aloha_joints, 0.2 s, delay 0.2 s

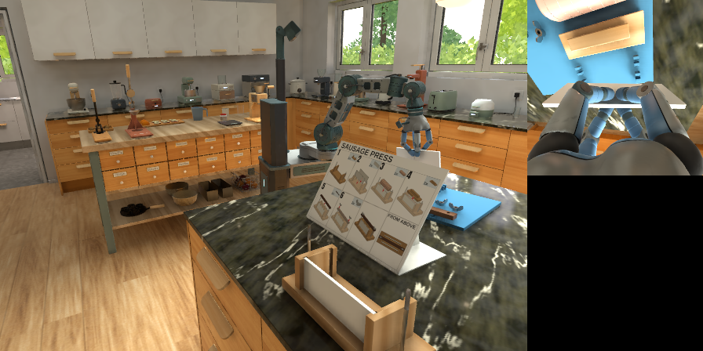R joints 84 -25 19 80 0 73 -116, 303 -549 151, 7 -12 -99, 56 83 -6, 10, tips 0 -15 155, 15 0 156, 0 14 155, -14 0 156. Torso joints 583. Base. Camera -713 -1762 553, 25 91 -32, 96 -28 -3
[1.466, -0.428, 0.337, 1.395, 0.003, 1.271, -2.018, 0.07, 0.000, -0.015, 0.155, 0.015, 0.000, 0.156, 0.000, 0.014, 0.155, -0.014, 0.000, 0.156, 0.583, 0.000, 0.000, 0.000]

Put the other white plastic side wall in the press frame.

[1.606, -0.565, 0.018, 1.800, 0.011, 0.992, -1.795, 0.00, 0.000, 0.003, 0.145, -0.014, 0.000, 0.136, 0.000, -0.013, 0.136, 0.014, 0.000, 0.137, 0.584, 0.000, 0.000, 0.001]
